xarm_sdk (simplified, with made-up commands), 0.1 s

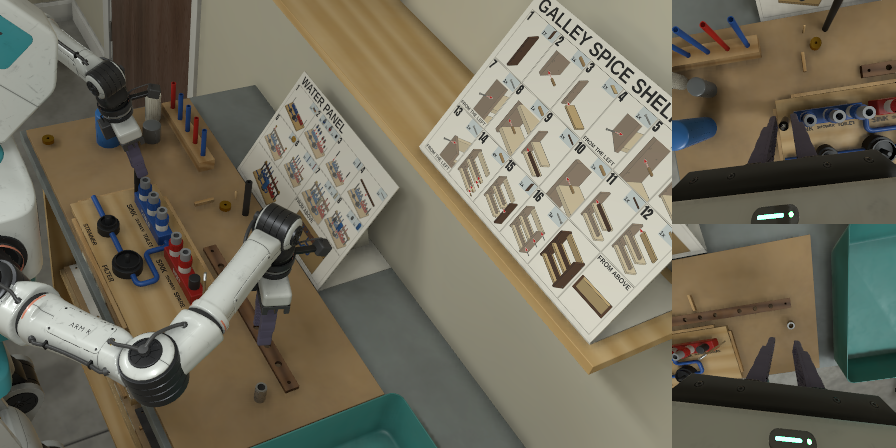R 456 -367 203, -1 0 -100, -29 -96 1, 33. L 434 209 112, 26 0 -97, 0 -100 0, 25. Base. Camera -77 -1211 1452, 44 57 -69, 87 -48 15
right.set_servo_cartesian([455.7, -366.6, 203.2, 179.6, 0.2, -17.1])
right.set_gripper_position(221)
left.set_servo_cartesian([434.1, 209.3, 112.2, 179.9, -15.1, 0.2])
left.set_gripper_position(168)
base.move(0.0, 0.0, 0.0)

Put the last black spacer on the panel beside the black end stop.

right.set_servo_cartesian([455.6, -366.6, 203.2, 179.6, 0.2, -17.1])
right.set_gripper_position(225)
left.set_servo_cartesian([437.2, 208.2, 144.4, 179.8, -15.0, 0.2])
left.set_gripper_position(275)
base.move(-0.1, 0.0, 0.0)
